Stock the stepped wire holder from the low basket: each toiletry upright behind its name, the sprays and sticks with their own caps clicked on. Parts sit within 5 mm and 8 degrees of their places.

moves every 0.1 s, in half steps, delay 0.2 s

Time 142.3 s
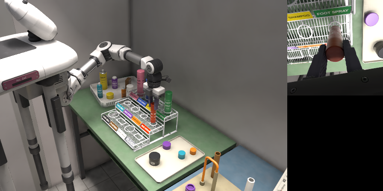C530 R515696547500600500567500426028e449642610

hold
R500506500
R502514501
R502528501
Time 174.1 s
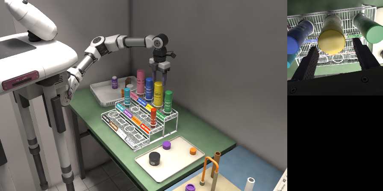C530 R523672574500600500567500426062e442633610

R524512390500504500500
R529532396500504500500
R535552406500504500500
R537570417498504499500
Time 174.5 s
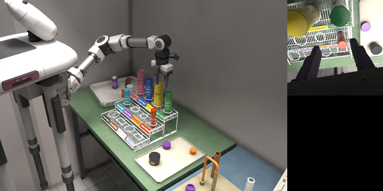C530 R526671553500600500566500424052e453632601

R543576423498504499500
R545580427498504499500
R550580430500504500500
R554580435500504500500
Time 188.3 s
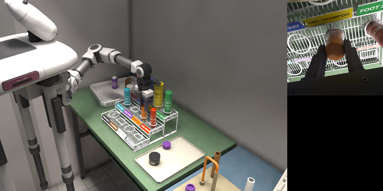C530 R503709564501600500559499420031e432651623

hold
hold
hold
hold
hold
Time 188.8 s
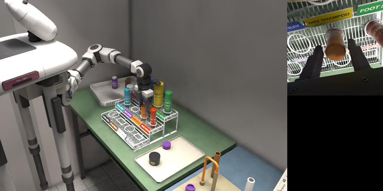C530 R503709564501600500559500420044e432651623

hold
R498484499
R494466494
R478448475
R462446451502500501516
R460472424
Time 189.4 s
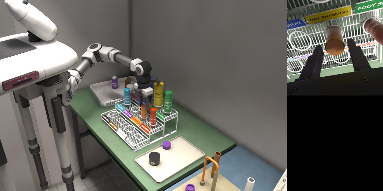C530 R501703562501600500560499420044e432648622

R473504403
R504528394
R537534398497500501500
R568534410
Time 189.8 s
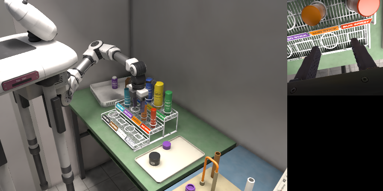C530 R496702545500600501559500420060e440643617

R583536422
R598536436
R606536446
R609540461
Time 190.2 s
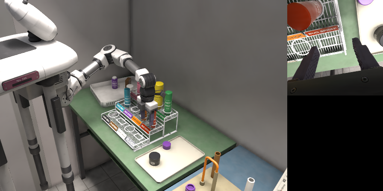C530 R511709529500600500559500420060e459647603

R601550473
R574570487
R544586494
R518580502
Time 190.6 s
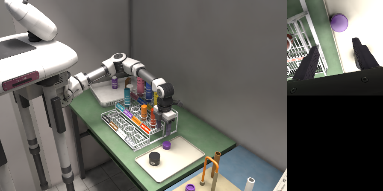C530 R530719522499600500559501420060e471654591

R506560501
R502532501
hold
hold
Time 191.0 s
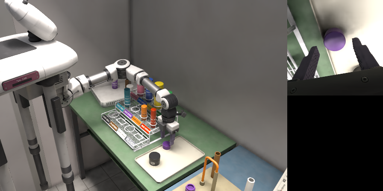C530 R532732522500600500559500419060e473661590

hold
R499508502
R499518502
R499526502
R500526500
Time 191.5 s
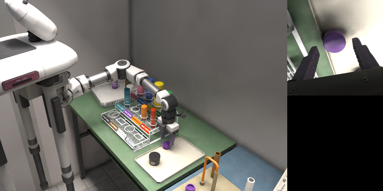C530 R532733522500600500559500419060e473661591

R500520500
R500516500498500499500
hold
hold
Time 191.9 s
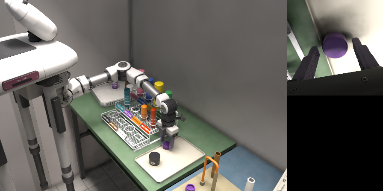C530 R532738522500600500559500419060e473664591

hold
R500500500500500500469
hold
hold
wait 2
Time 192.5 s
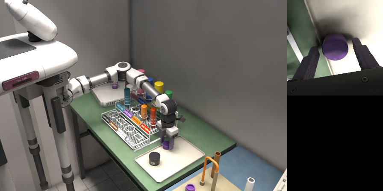C530 R532738522500600499559499419057e473664591

hold
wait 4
R500482500
R500458500
R500424500
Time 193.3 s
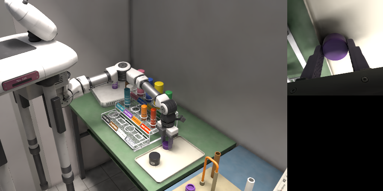C530 R532738522500600499559499420042e473664591

R494404501
R478396505
R457406513502498501500
R429428527
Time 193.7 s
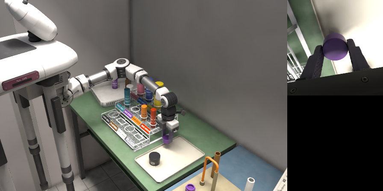C530 R531723522501600499559499420042e470655592

R409450540502496501500
R400466555
R400470563501496503500
R405470570501496503500
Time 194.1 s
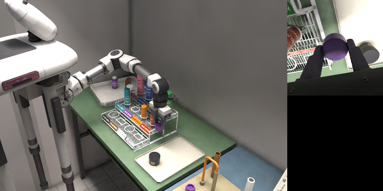C530 R517709528501600500561499421042e459647603

R409470575499494502500
R414470581499494502500
R420470584501494503500
R424470589501494503500e384490550
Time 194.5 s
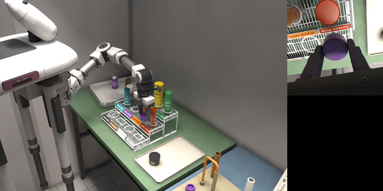C530 R498702542501600499564499423042e440643617

R427470591502494501500
R429470595500494500500
R434470595500494500500
R437470598501494503500
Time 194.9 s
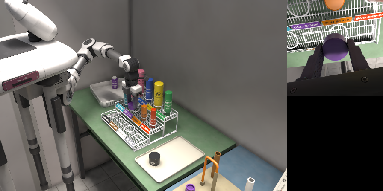C530 R483696560501600500566499425042e416643626

R441470600501494503500
R442472601502492501500
R445476605500492500500e392518499
R448488607500494500500e392496485
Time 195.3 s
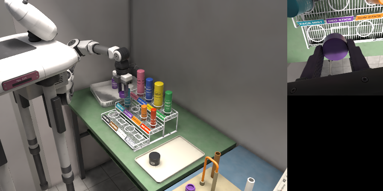C530 R471690580500600500570499428042e393647630

R451502609500494500500e401500481
R456516609502492501500e417516486
R460524610502492501500e428514484
R462528611500494500500e437498477
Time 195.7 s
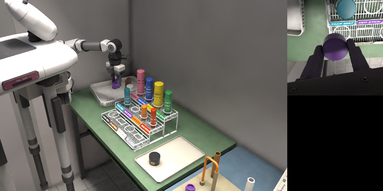C530 R461688601501600499573499432042e373649627

R464528612500494500500e446504481
R467526614503494499500
R473528615503494499500
R478528616503494499500
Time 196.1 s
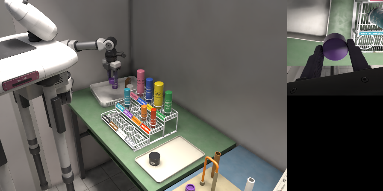C530 R453694623500600499576499435042e362651624

R480528615500494500500
R487528616500494500500
R491528617500494500500
R498526617503496499500
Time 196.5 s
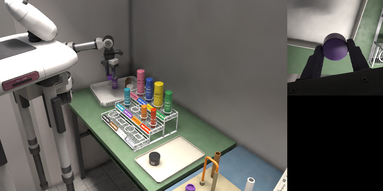C530 R448700646500600499579499438042e361656625

R506526616503496499500
R511532611503496499500
R517536598
R514540568503498499500
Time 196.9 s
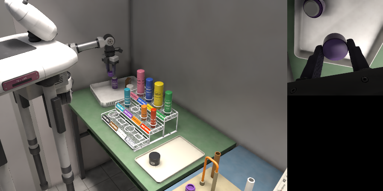C530 R448706670500600499581499441042e369660628

R511538535
R507528511
hold
hold
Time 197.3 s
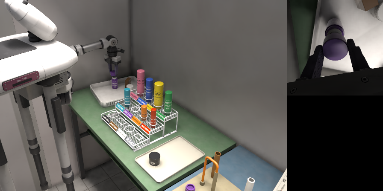C530 R450714681500600500581500442042e374664630

hold
hold
R500506500
R499512502
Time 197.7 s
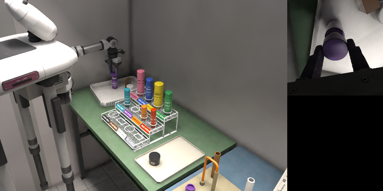C530 R450714681500600500581500442042e374664630

R499520502
R500522500
R500522500
R500520500
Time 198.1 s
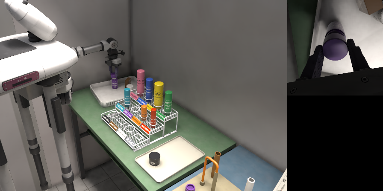C530 R450717682500600500581500442042e374665630

R500520500
R500522500
R500528500
R500528500
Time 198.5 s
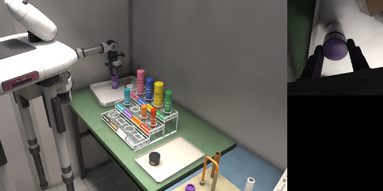C530 R450721681501600500581500442042e374667630

hold
R500528500
hold
hold
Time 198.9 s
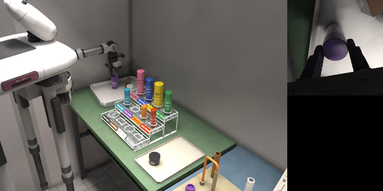C530 R450721681501600501581500442042e374667631

R500510500
R500490496
R508466476
R514440450
R521438421500502500500
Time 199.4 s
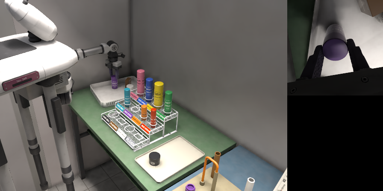C530 R450719680500600500581500442042e374666630

R522454403497504501500
R520464392497506501500
R516466390
R513464388500506500500
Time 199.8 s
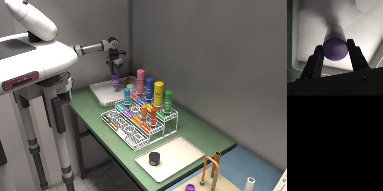C530 R454709663500600500580500440042e370660629

R512464390
R509464390497506501500
R510464389497506501500
R510466389499508502500
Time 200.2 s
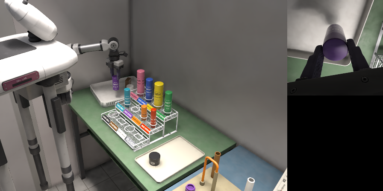C530 R457701641500600500578500437042e367656627

R510466389500506500500
R512464390498506499500
R515466389498506499500
R517472388497506501500
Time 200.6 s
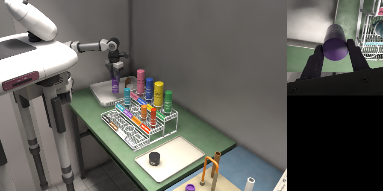C530 R459694619500600500575500434042e369650626

R518482387499506502500
R525492388500506500500
R531498390498506499500
R545502396498506499500
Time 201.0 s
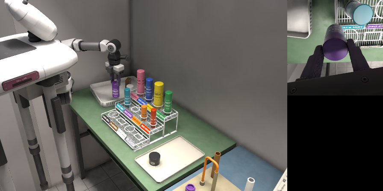C530 R462690597500600501572500431042e377644626

R560502408497506501500e606486507
R581502437500506500500e621506509
R594502469498506499500
R594510504
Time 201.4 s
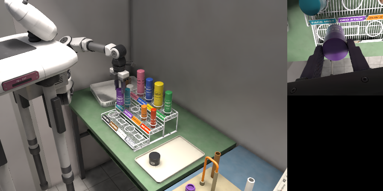C530 R474690579500600500569500428042e397641628

R581520525
R554532527501502498500
R529536518
R509524508
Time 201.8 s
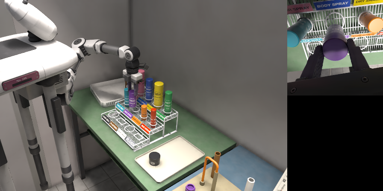C530 R489694581500600499568500427042e411644627

hold
R499500502
hold
hold
R500506500
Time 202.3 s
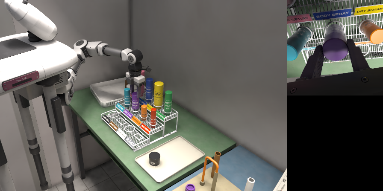C530 R491698582500600500568500426042e412646628

R501514498
R501528498
R500538500
R500538500
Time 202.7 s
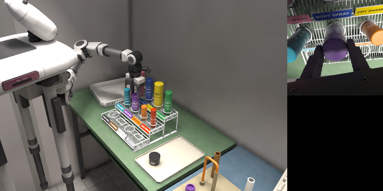C530 R491700582500600500568500426042e412647628

R500528500
R500514500
hold
hold
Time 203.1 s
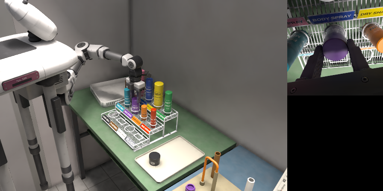C530 R491706582500600500568500426042e413649629

R500500500
hold
hold
hold
R500502500500500500513
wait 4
R500500500
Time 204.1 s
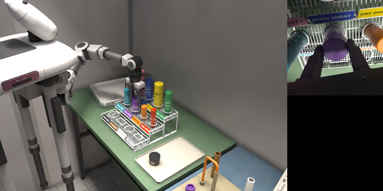C530 R491706582500600500568500426046e412649629

hold
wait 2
R500484500
R499466502
R491440511
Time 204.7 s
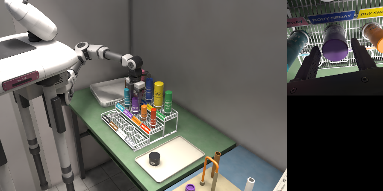C530 R491706582500600500568500426055e412649629

R481426523500498500503
R462432550
R450452573500498500500
R446472594499496502500
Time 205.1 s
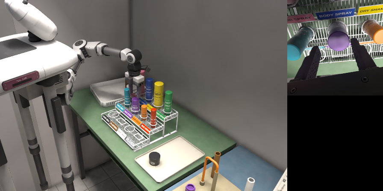C530 R488694585501600500568500427055e406644628

R453484603499494502500
R464492607500494500500
R474498611500494500500
R489500613502494501500
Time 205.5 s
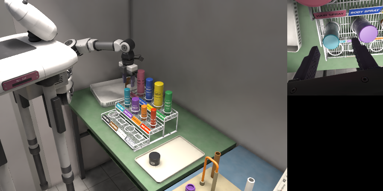C530 R478688604500600499570499429058e391647630

R504500615502494501500
R522500612503494499500
R536502609501494498500
R547512602501494498500
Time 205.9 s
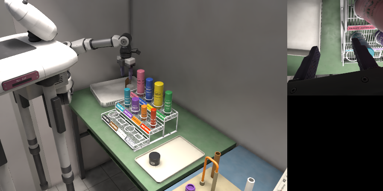C530 R477688626500600499573499432058e389650630

R557528594
R559554579502496501500
R557574564503496499500
R549592549
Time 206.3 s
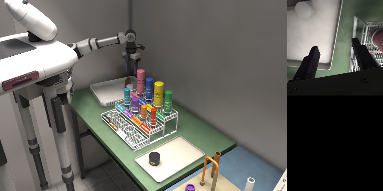C530 R486692646500600499575499434058e400654631

R544598539501498498500
R541602533
R540596530501498498500
R530576521
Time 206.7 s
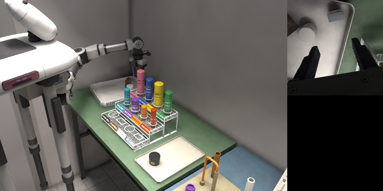C530 R495710656500600499577499436058e408663632

R519552512
R508526505
R504510500
hold
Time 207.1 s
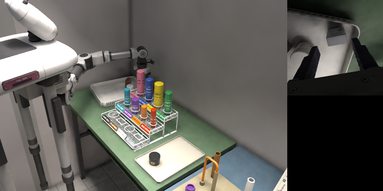C530 R500724659500600499577499436058e413669632

hold
hold
R499504497
R497508493500504500500
R497512493
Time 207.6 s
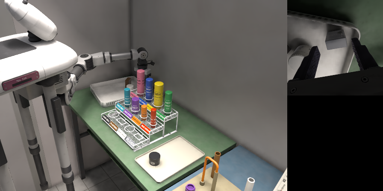C530 R500725659500600500577499436058e412669632

R498512496500506500500
R499518497
R500520500
R500520500
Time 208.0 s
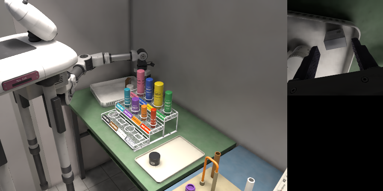C530 R500727658500600500575499434058e412670632

R502514501
R500508500
hold
hold
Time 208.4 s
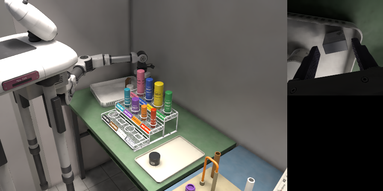C530 R500731658500600500575499434058e412672632

R500500500500500500478
hold
hold
hold
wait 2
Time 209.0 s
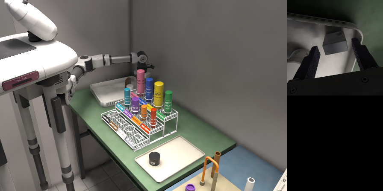C530 R500731658500600500575499434045e412672632

hold
R500500500500500500496
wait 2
R500482500
R498460499
R496428495
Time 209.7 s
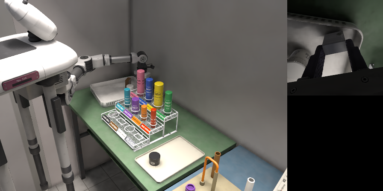C530 R500730658500600500575499434039e412671632

R489406491
R485390486
R480386483501500503500
R471392470501502503500
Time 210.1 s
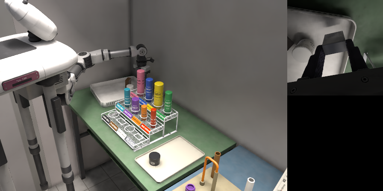C530 R498713657501600500575499434039e410662632

R461402457
R449422438500504500500
R442438422
R442454408499504502500
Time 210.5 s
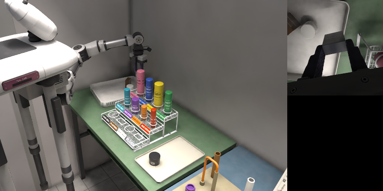C530 R491693649500600501574500433039e403652631

R449462400497504501500
R460468393497506501500
R470468389499506502500
R479474386499506502500
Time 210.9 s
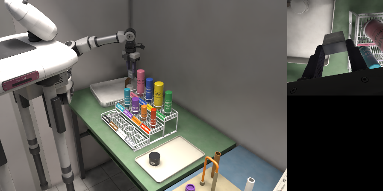C530 R481684630501600500572500431039e392647630

R485482385499506502500
R493492383497506501500
R499498380497506501500
R507502379497506501500e536474492
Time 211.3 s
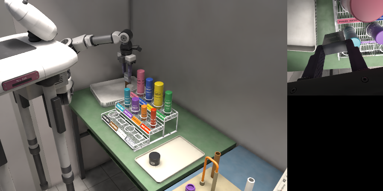C530 R477679607500600501569501428039e391643628

R513504381497506501500
R519510382498506499500
R522520384498506499500
R525528388500506500500e586500490
